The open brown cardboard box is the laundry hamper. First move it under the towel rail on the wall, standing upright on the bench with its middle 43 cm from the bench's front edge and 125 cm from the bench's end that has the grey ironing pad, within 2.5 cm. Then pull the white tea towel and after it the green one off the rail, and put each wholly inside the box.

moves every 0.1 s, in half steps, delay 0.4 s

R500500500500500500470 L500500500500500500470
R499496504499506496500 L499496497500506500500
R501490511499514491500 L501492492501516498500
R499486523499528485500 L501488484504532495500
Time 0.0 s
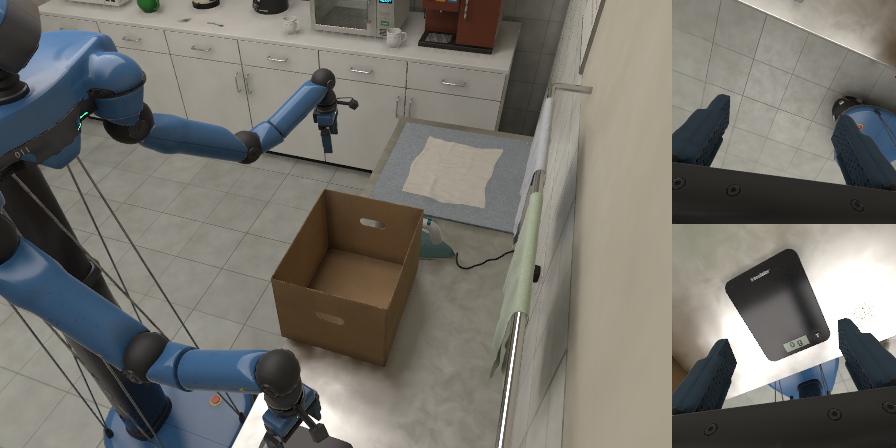C544 R469751360506600498441502419094e395719388 L484749612506600504483505402094e423715560

R498478533500542481500 L503482478509550492500
R497472541503552478500 L504478474513562492500
R496470545505556478500 L505476470516566488500
R495476549507558479500 L507480464516568488500
R495482555511558480500 L507484460518568491500
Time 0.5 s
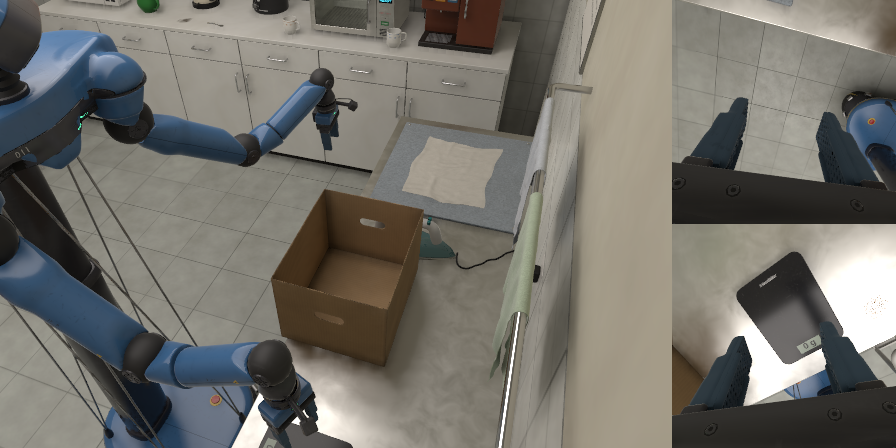C544 R469748364514599495429507430064e393723390 L485747610509599505465508407064e422717559

R495488561516556482500 L505490458517568493500
R493494567519556485500 L505496453516566495500
R492498571521556488500 L505498451518566497500
R489500572521554488500 L506498449518566497500
R489498572521554488500 L506500449518566497500
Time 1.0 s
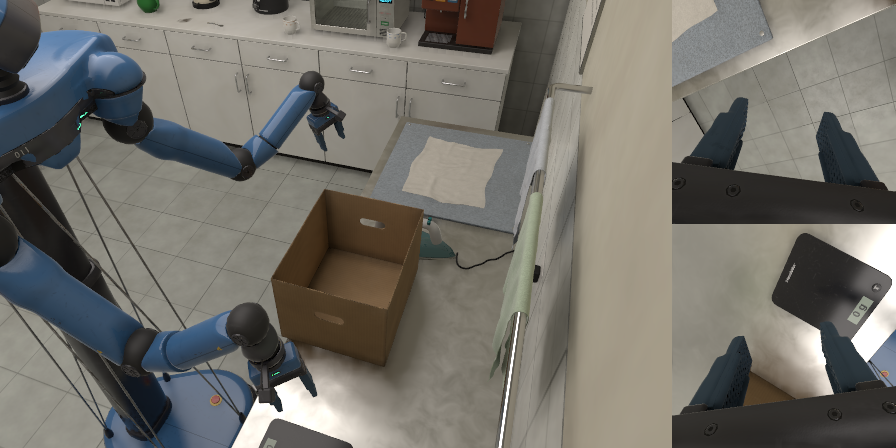C544 R468742378530595490406527478064e387730398 L486742600524596510418526449064e418725553

R491498575520556490500 L504500449520566498500
R491500575522556490500 L504498449520566496500
R489500574522554490500 L506500447520566496500
R489498574525554489500 L504500447520564498500
R489500574526554490500 L504498447521564498500
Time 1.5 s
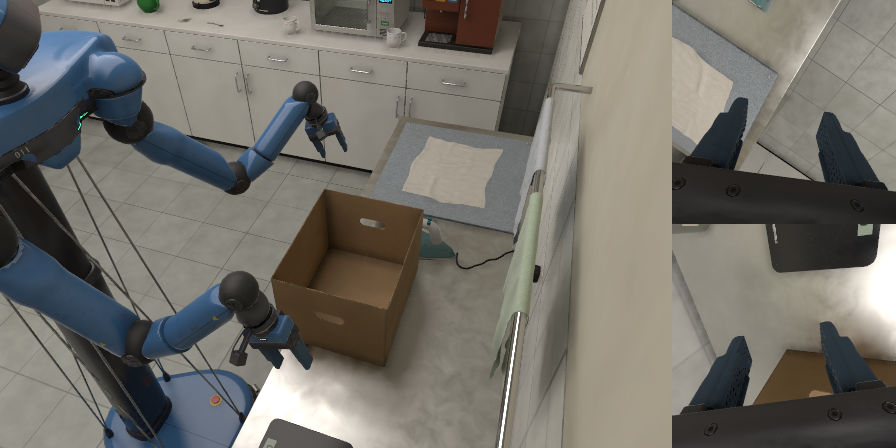C544 R466741398537592490414538533064e381735407 L488741586534594508406532513064e414732545

R489500574526554491500 L504500447521564498500
R490498577525554493500 L504498447522564497500
R490500577525554493500 L503500446522564497500
R489500574523552493500 L504500447522564497500
R489502574523552493500 L504502447522564497500
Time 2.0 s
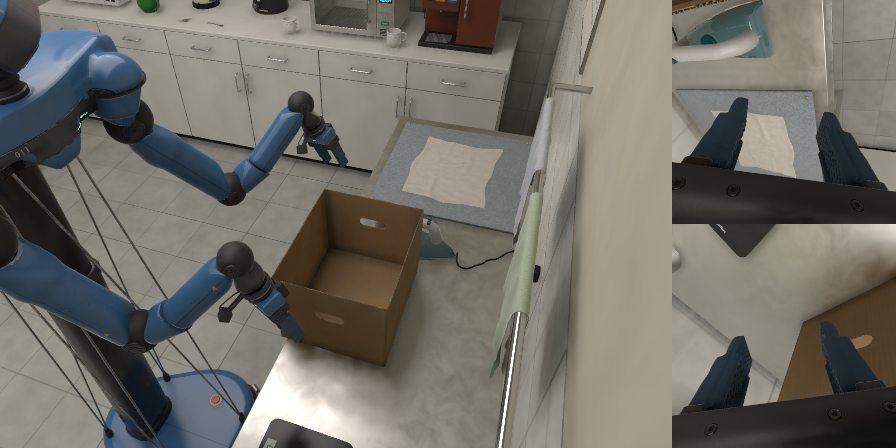C544 R463741419540591490448532579064e378738417 L489741572540591504434526571064e411736539

R488506576523554495500 L503506444520564498500
R487512574520552496500 L503510446520562498500
R488516572517550499500 L502516448519558500500
R489516560513540500500 L501516456515546500500
R493512540509528499500 L502510469508534501500
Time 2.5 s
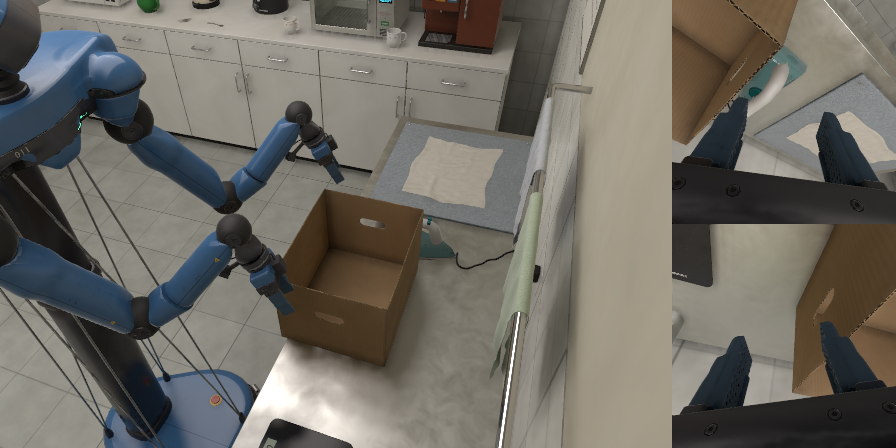C544 R460742440541590489497513599064e376738426 L490742557544590497490508599064e409739533

R495506522507516498500 L499506483504520499500
R498500508
hold
hold
R502500501
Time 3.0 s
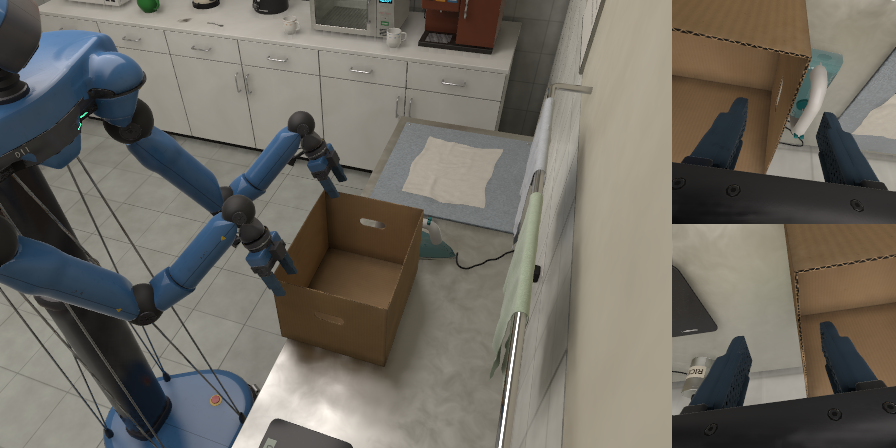C544 R458745455538591485534501594064e375736434 L491745545541591491533495594064e408741528

R508504509 L506502506499500502500
R512512514 L511506512499500504500
R513528511 L511522510497500510500
R513542504 L511540506495500515500
R513548498 L511550499496500511500
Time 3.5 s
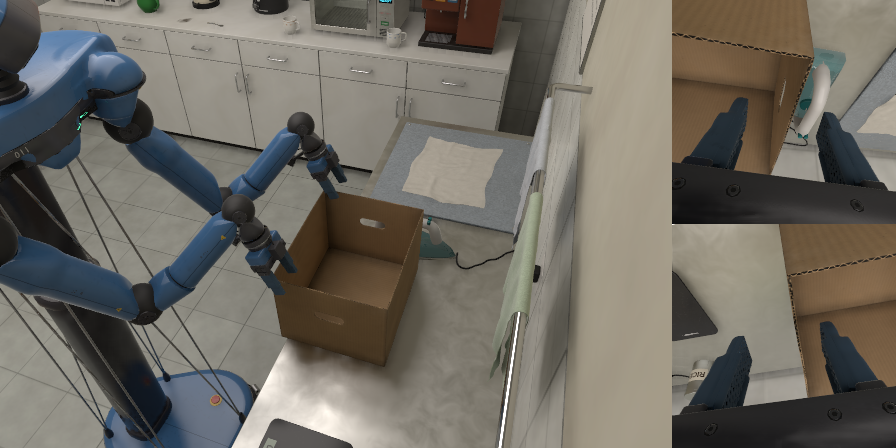C544 R458745456538591486535500594064e375736435 L491745545541591490534494594064e407741528

R512544495 L512550495
R509532497 L510538495
R507520498 L505524497
R503510499 L503512499
hold
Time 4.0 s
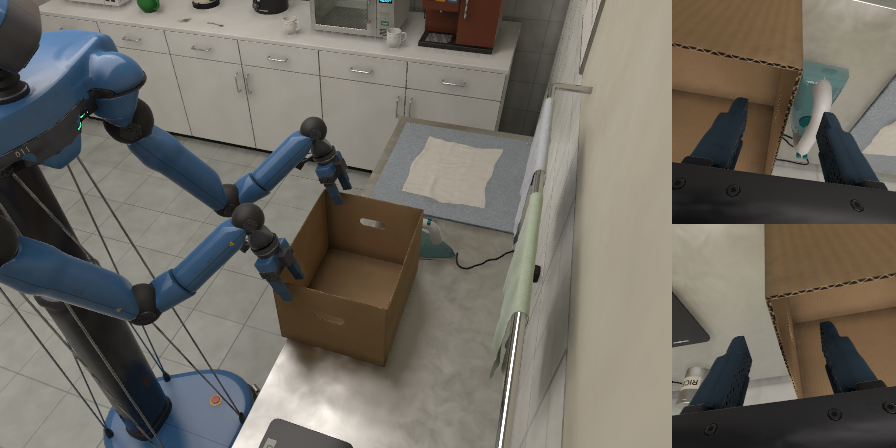C544 R462755458538591486535500594064e375736434 L494755547533594487535500594064e410739529

hold
R500500500500500500460 L499498502500500500460
R501500498500500500460 L500498500500500500460
R501498498500500500460 L500498500500500500460
R498498499
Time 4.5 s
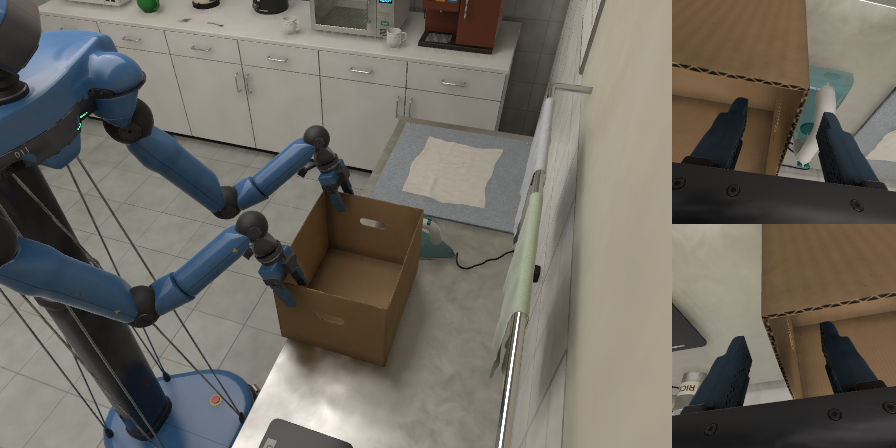C544 R463759457538591486535500594064e374737434 L495760546533593488535500594064e409740528

R498500499500500500460 L500500500500500500460
R500500500500500500460 L498500499500500500460
R500500500500500500468 L498498499500500500468
hold
L500500500
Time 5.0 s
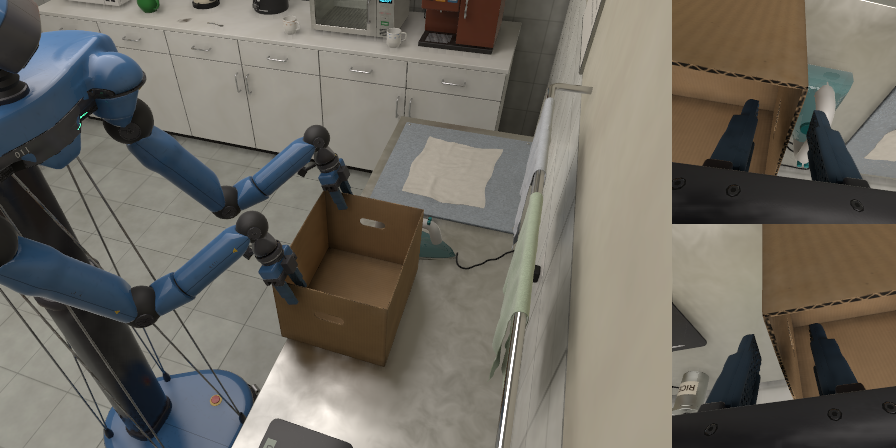C544 R463759457538591486535500594038e374737433 L496760546533594488535500594039e409740528

hold
hold
hold
R504490495 L504492495
R508482488 L510482489
R519472474 L521472475
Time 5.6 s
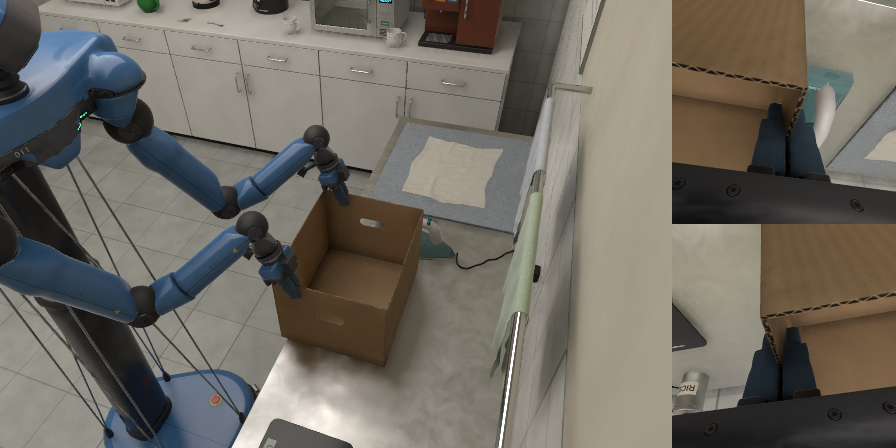C544 R463759457538591486535500594007e374737433 L495760546533594488535500594007e409740528

R530468459 L532468460
R544472443 L544472443
R552484429 L552482430
R558490424 L558490424
R559494422 L560492423
R559496422 L560496423
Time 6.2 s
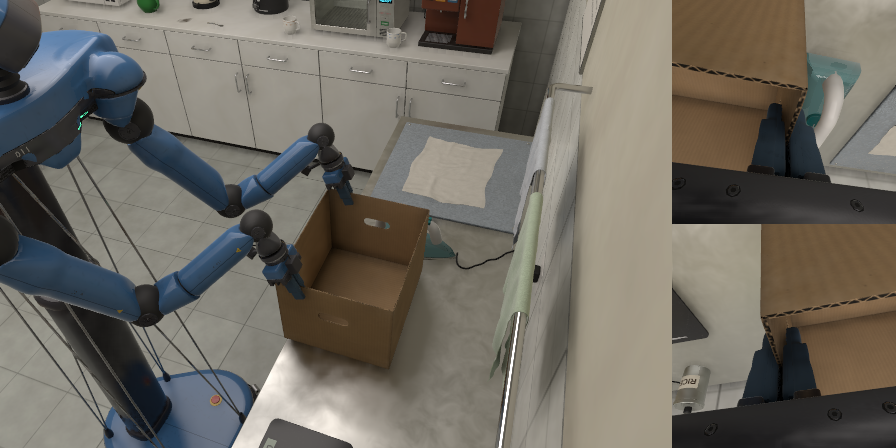C544 R467754452538592486535500594007e378735432 L500755541532594488535500594007e414738527

R559496422 L559498422
R559496422 L559498422
R559496422 L560496423
R559498422 L560496423
R559498422 L559498422
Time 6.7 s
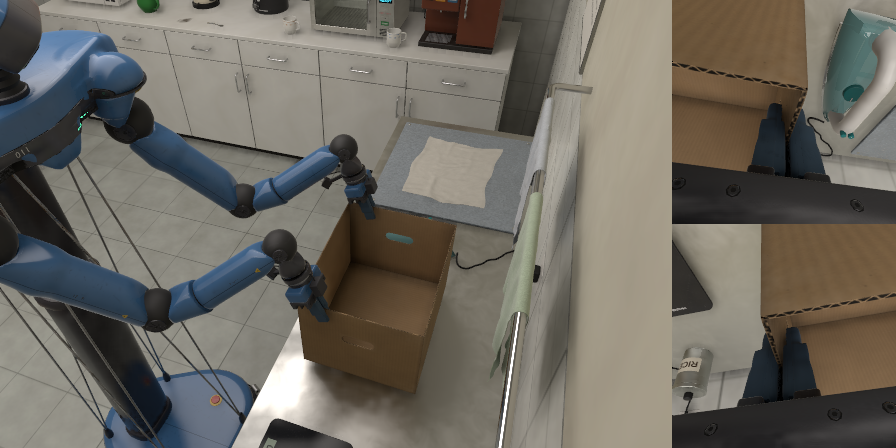C544 R483752431538592486535500594007e389729424 L516752520532594488535500594007e425731519

R558502424 L557502426
R554506429 L554506429
R548512436 L549512438
R542516446 L542516446
R532518460 L531518462
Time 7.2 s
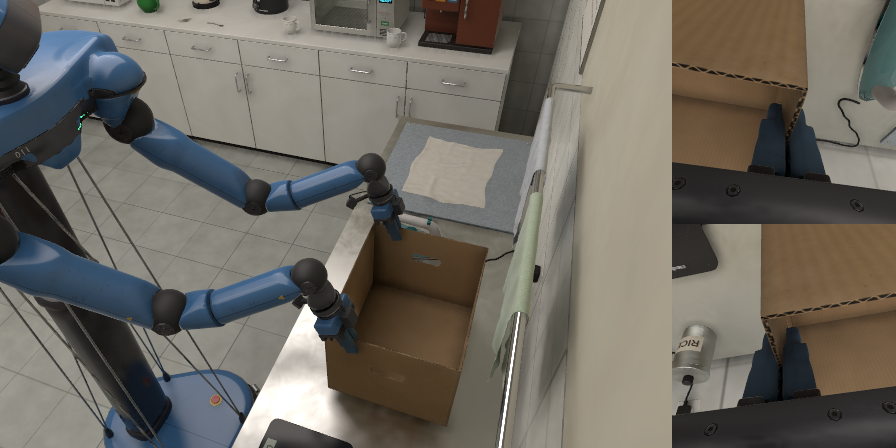C544 R500752409538592486535500594007e400718415 L532753498532594488535500594007e437720509

R519518473 L521518475
R509514486 L511516487
R503510497500500500537 L505510497499500497537
R499506502500500500500 L499506502
hold
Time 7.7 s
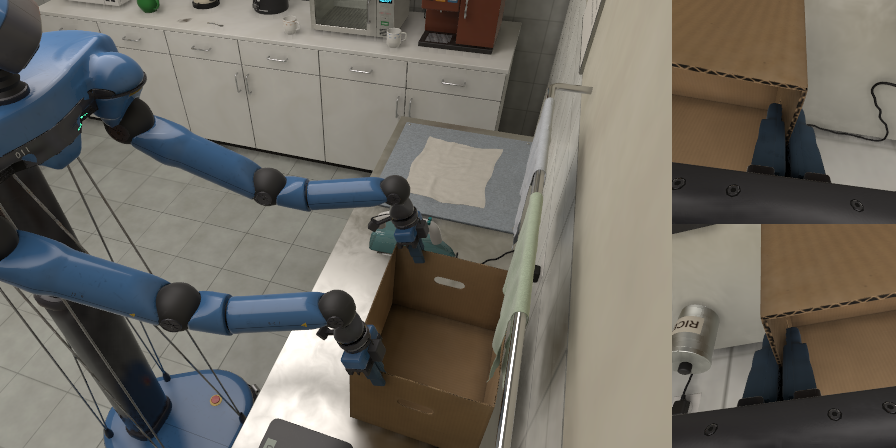C544 R513757393538592486535500594007e410703407 L545757481532594488535500594007e447704501

hold
hold
hold
hold
hold
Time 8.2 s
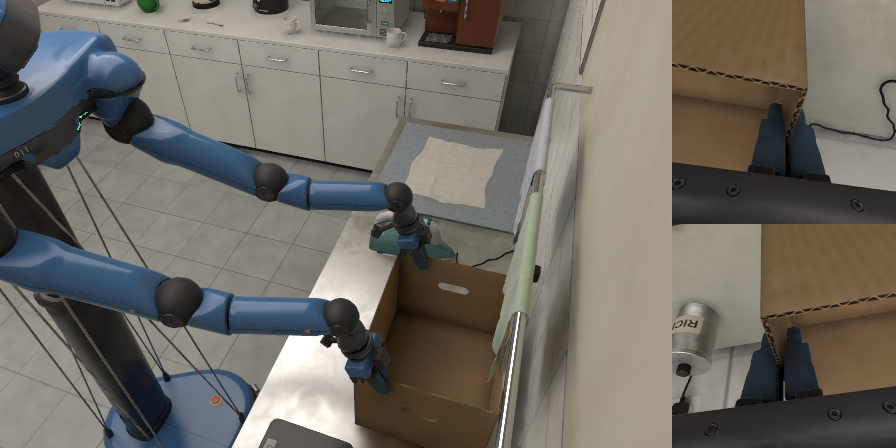C544 R514760391538591486535500594016e412699405 L547760479534593487535500594008e448700500

hold
hold
hold
R496484501 L500484500499500496500
R491466503 L497466501498498493500
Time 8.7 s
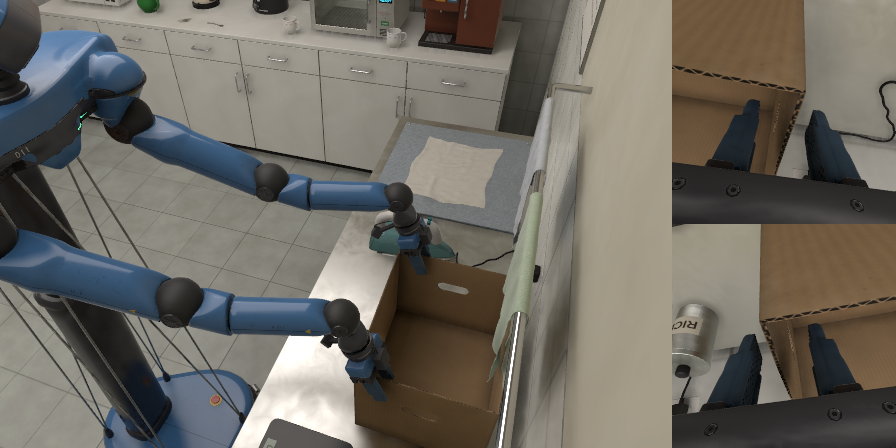C544 R514760391538591486535500594044e412699405 L547760480533593487535500594044e448700500

R480444502 L497440503497498489500
R467428498500500500540 L497420501497496482540
R450432486500498500540 L504410499495496477540
R436446471500498500540 L514410496494496473540
R426460457500498500540 L523412493495494471540
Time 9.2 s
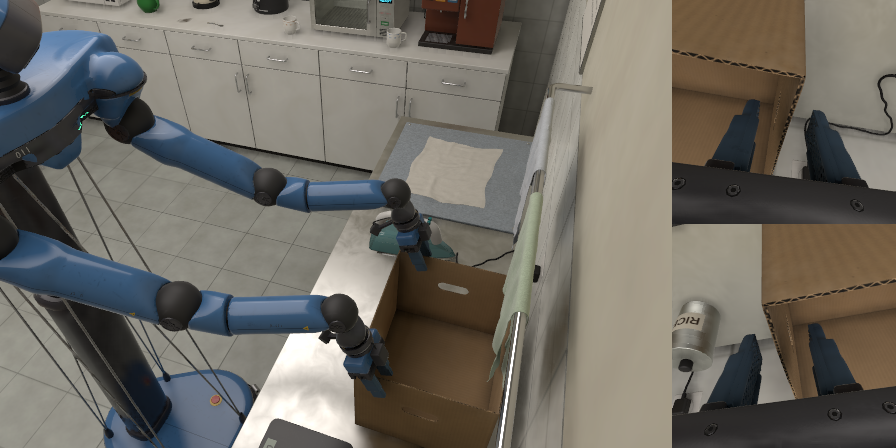C544 R513756391538591486535500594044e411702406 L547757480536592487534500594044e446704500

R420468449499496502540 L528416490493494470530
R417472446499496502537 L532416491493494468500
R417472446499496502500 L532416493493492468500
R418474448 L530414493491494468500
R425476453499498502500 L529412495492494466500
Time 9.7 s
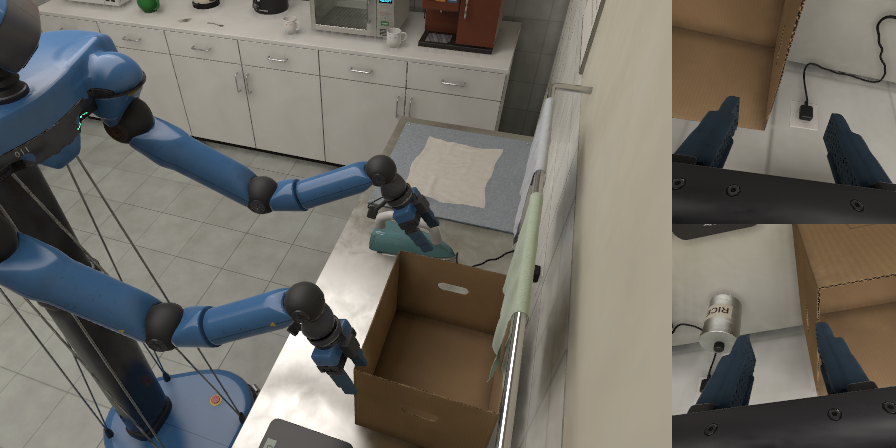C544 R496739385539591487533500594063e402716403 L550731479558580485529497596085e442711501

R442482465 L529414495494494467500
R464488476502498501500 L529416495493494468500
R483494488 L530414493491494468500
R496498494 L530414493491494468500
L527414494493494468500
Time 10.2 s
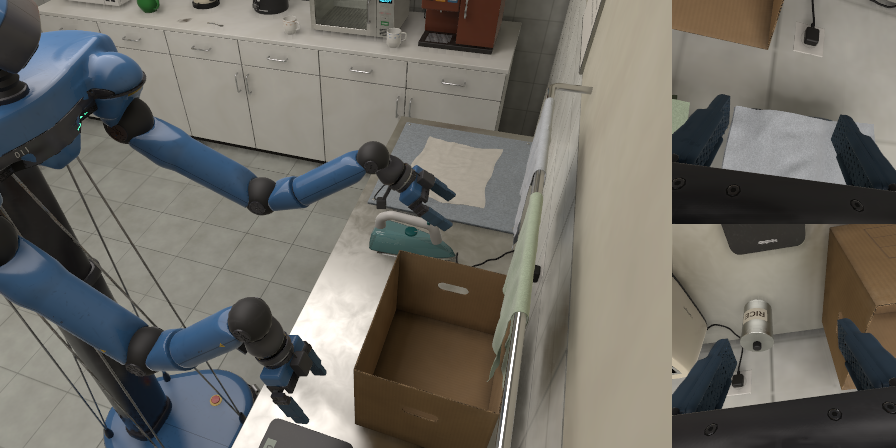C544 R475732371539591487530500595093e391726396 L559707477581557484522496597094e442711499

L527414494493492468500
L532414491493492468500
L537416491493494468500
L542422486495496471500
L548430482495496475500
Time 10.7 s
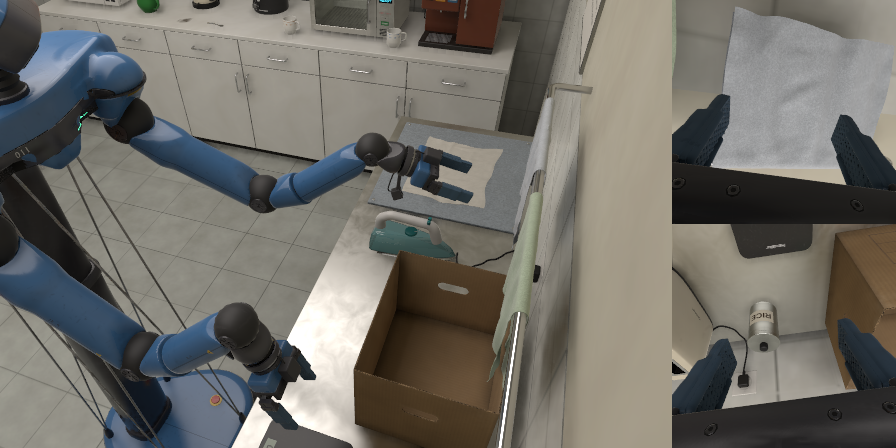C544 R472731369539591489529499596093e389727394 L567683475595529486515497599094e444708497

L540448486497496482500
L526468490497498489500
L512484495
hold
hold
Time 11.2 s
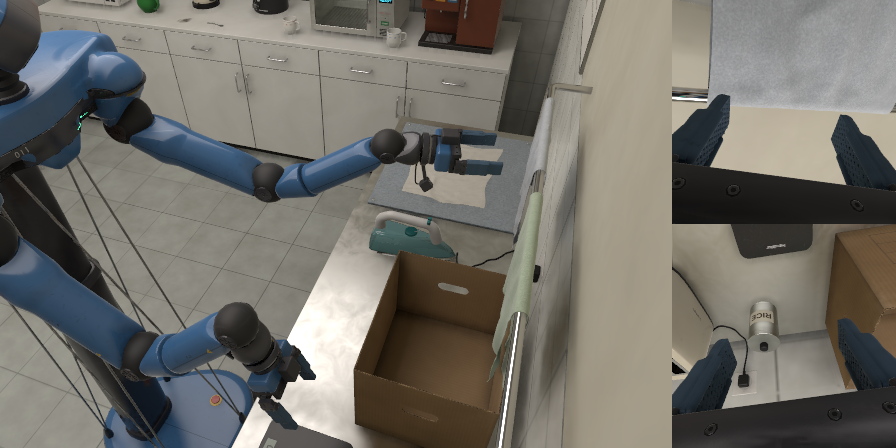C544 R472731369539591489529499596093e389727394 L579662471599503490510499600094e449696494

hold
hold
hold
L515506492500494500500
L532508485500490500500
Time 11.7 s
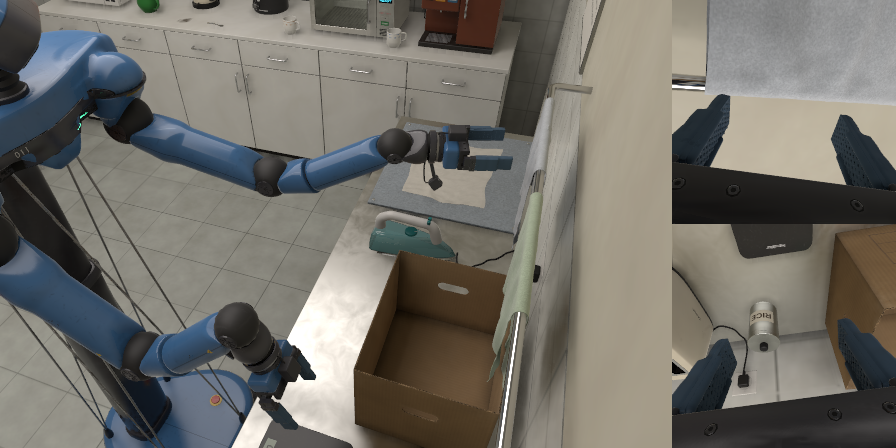C544 R472731369539591489529499596093e389727394 L581659470600500491509500600094e451691493

L536504480
L535500484500498500500
L532496493500496500500
L521496494500500500500e509388497
L505500491499504502500e505432497
Re496496501 L502502494e501474498
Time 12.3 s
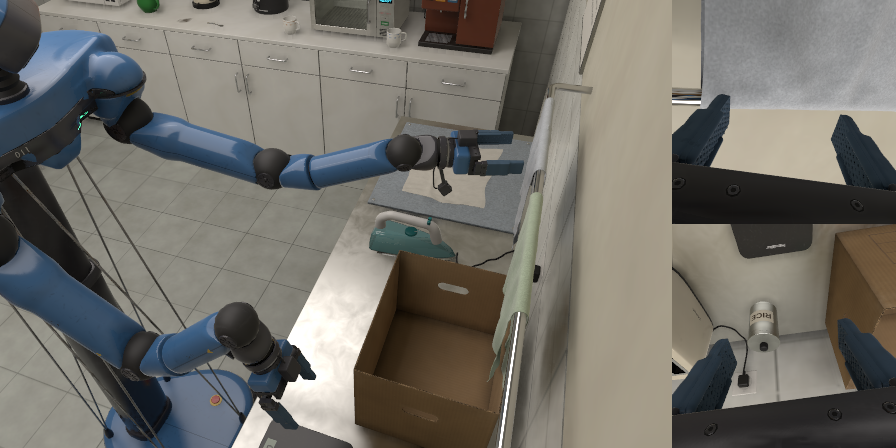C544 R472731369539591489529499596093e389727394 L587661468600500495505500600094e453681490

R504504499 L503506478499502502500
L497506457500506500500e499508485
R503500499 L491500444500508500500e493518483
Re502500501 L488500439502508501500e492528479
R504502495 L490500440502508501500e492524480
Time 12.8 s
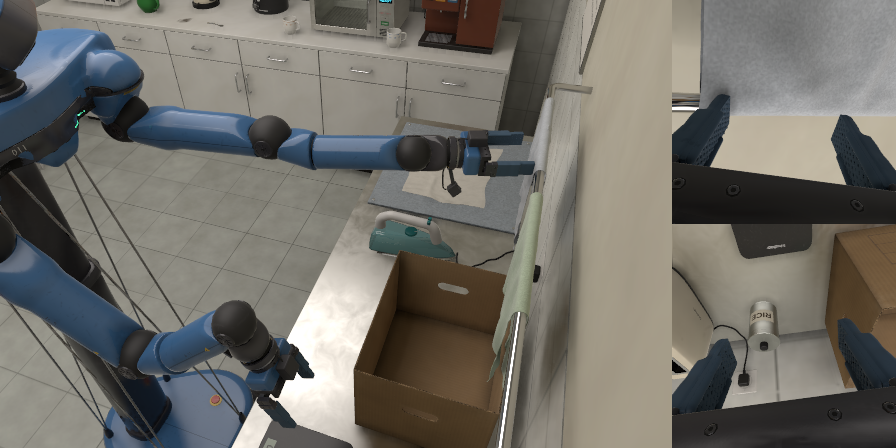C544 R471730369539591488529499596093e389727394 L591660466600500495505500600094e455661490

L488502439500508500500
R505506497 L489508442499508502500
L491504444500508500500
L499502470500504500500
L509502499e502472501
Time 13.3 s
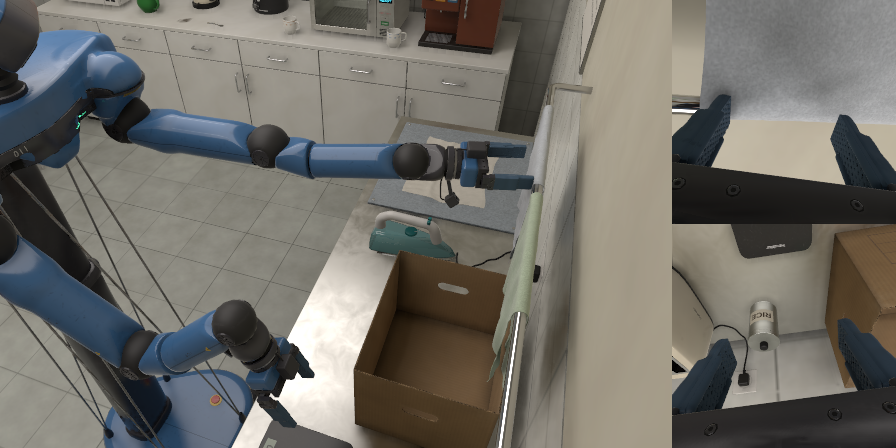C544 R471730369539591488529499596093e389727394 L587660453599500486514500599093e454665485

L514502515e504472508
L515502524e504494508
R507504498 L515504526501492503500e503512505
L514504528501492503460
L514504521500494500460
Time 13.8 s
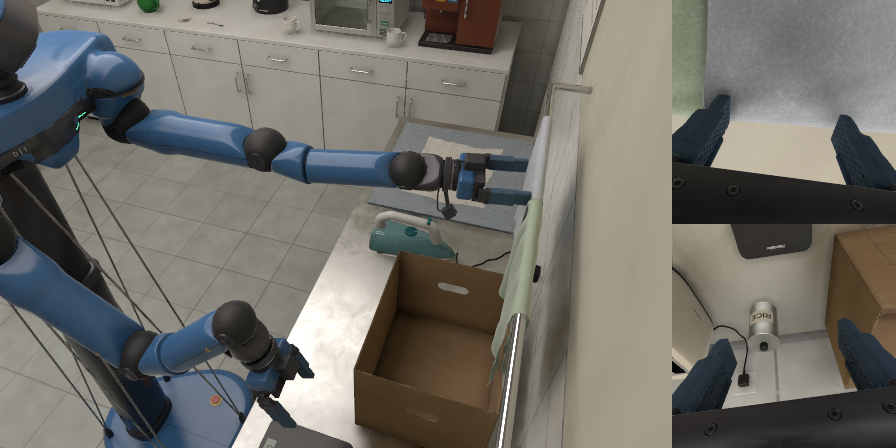C544 R471730369539591488529499596093e389727394 L585660444598499479521500598093e453663482

L513504513500496500460e501498503
L510504507499496502460e502494501
L505500504499496502460e501504498
R503502499 L503502503500496500460e501510498
L502500501500498500460
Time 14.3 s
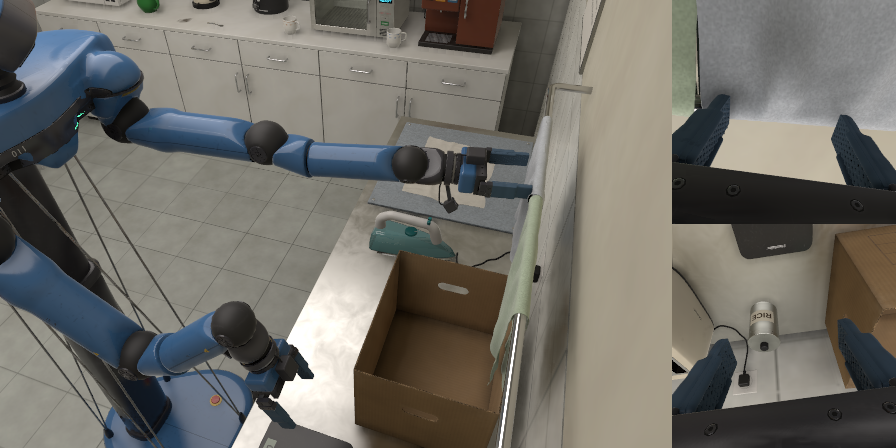C544 R471730369539591489529499596093e389727394 L587660448598499480520500598089e454661485

L499498502500500500490
L499498502500500500492
L499498502500502500495e501508503
L499498502500504500500e503508503
Le503504505
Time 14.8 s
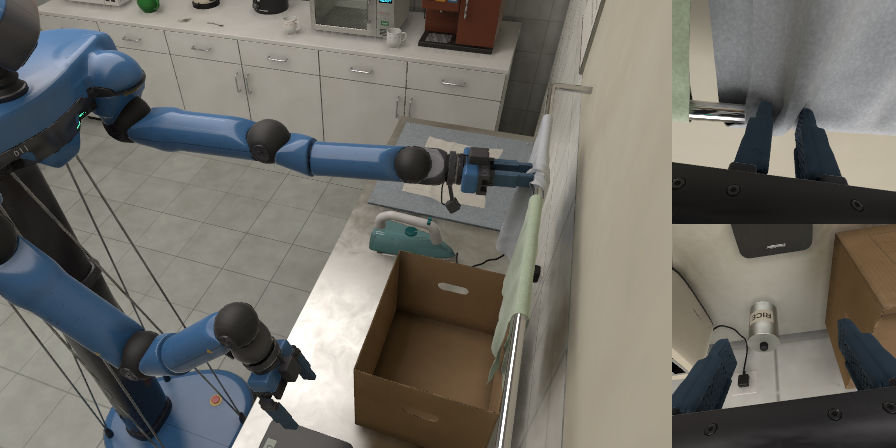C544 R472731369539591489529499596093e389727394 L588661449598500480520500598017e454660485

L500496500500502500500
hold
hold
hold
hold
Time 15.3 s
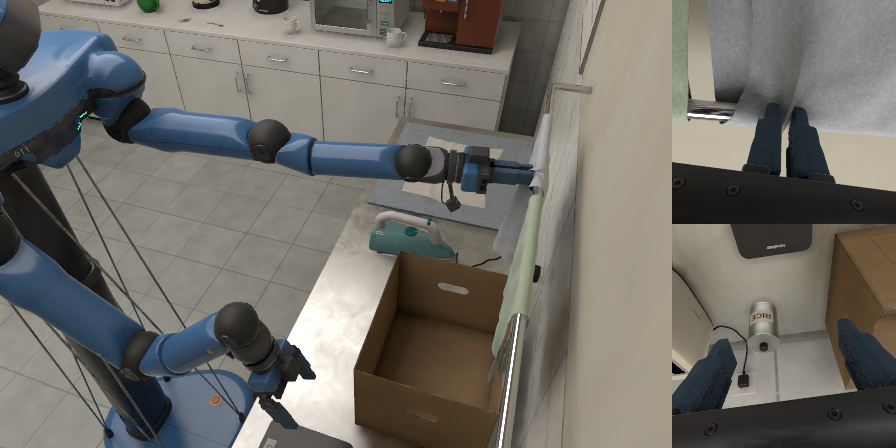C544 R472731369539591489529499596093e389727394 L588660449598500479521500598005e454661486

hold
hold
hold
hold
Re500502500 L498498506500498500500e498546499
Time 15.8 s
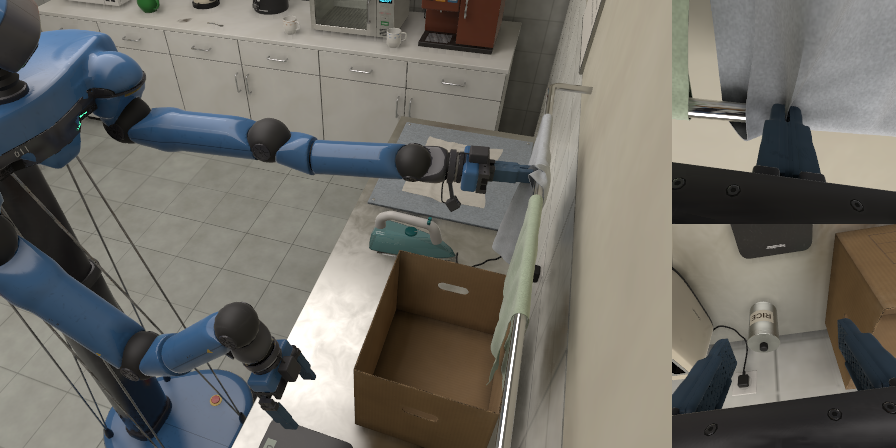C544 R472731369539591489529499596093e389727394 L588660449598500478522500598002e454660486

L490498505
L474496502500502500500
L461490504500502500500
L444486509501502503500
L429478511502502507500
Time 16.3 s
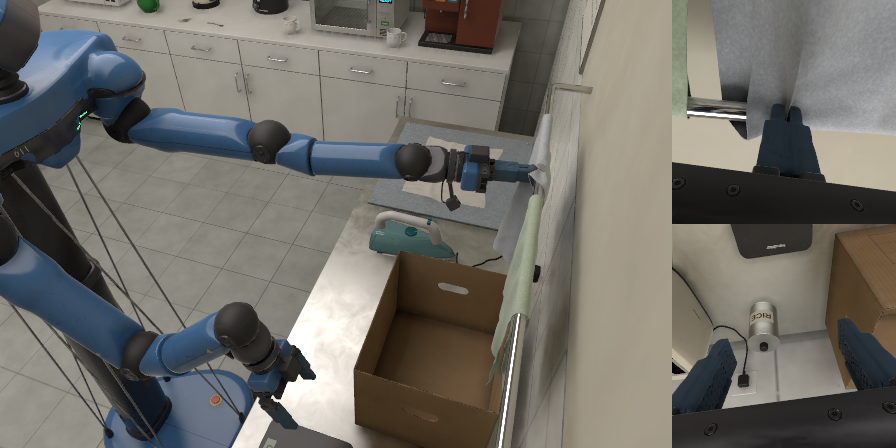C544 R472731369539591489529499596093e389727394 L588660450598500479521500598002e454664486

L417474509503504511500
L409470509504506514500
L407468508505506516500
L407468508505506518500
L405468507505506518500
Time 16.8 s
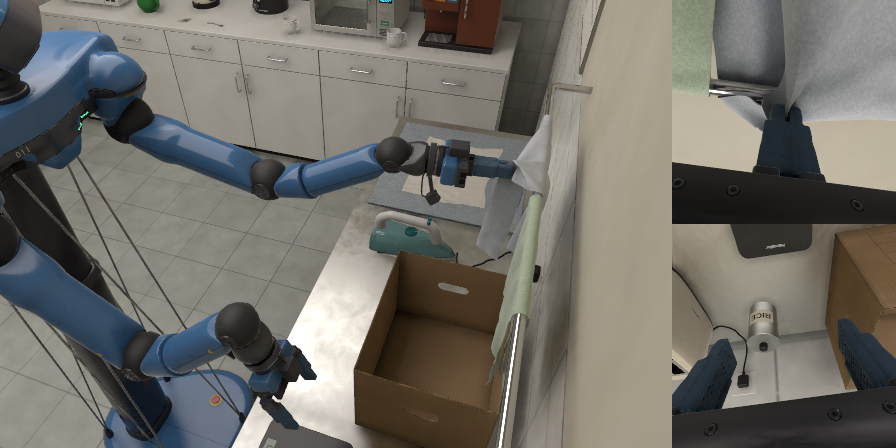C544 R472731369539591489529499596093e389727394 L576658451597504477523500597002e450690487

L408470506507506519500
L418472493507508519500
L430476477505510518500
L454484460503508516500
L482492446504508514500
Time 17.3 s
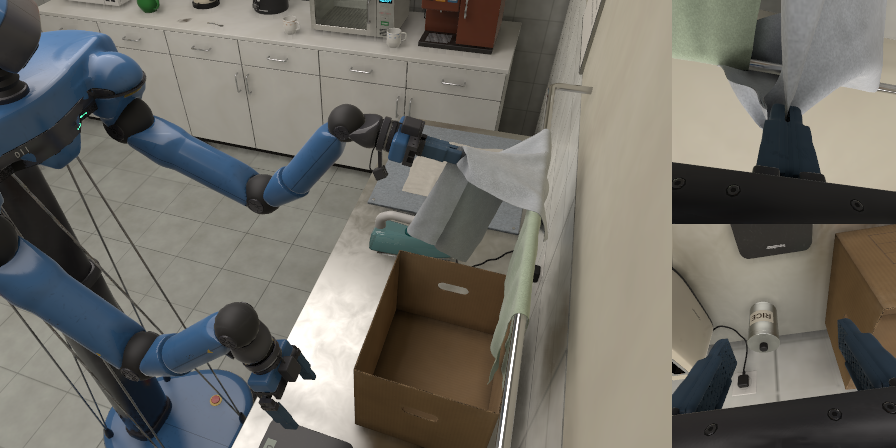C544 R472731369539591489529499596093e389727394 L550650454594520472529499596002e445699487

L508500442504508514500
L528506444505506512500
L545508451503504509500
L553510458502502507500
L551508466503502505500
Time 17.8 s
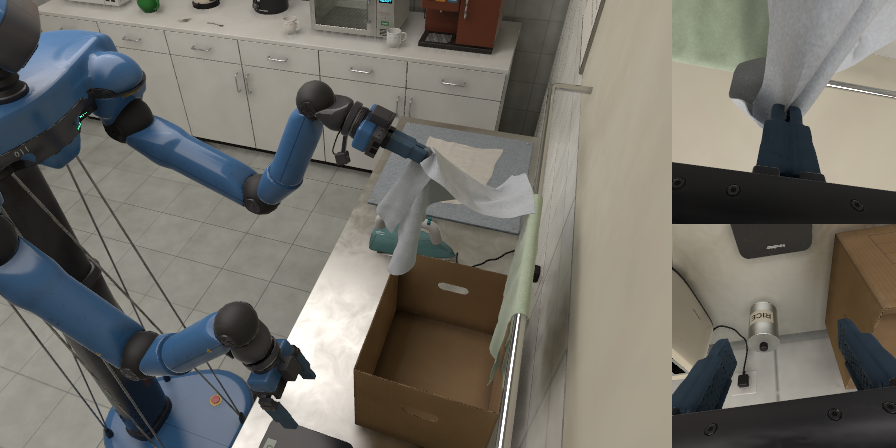C544 R472731369539591489529499596093e389727394 L534646446587535465537500593002e446694481

L543506472503502505500
L531504481
L519502487501500503500
L511500493
L503498499
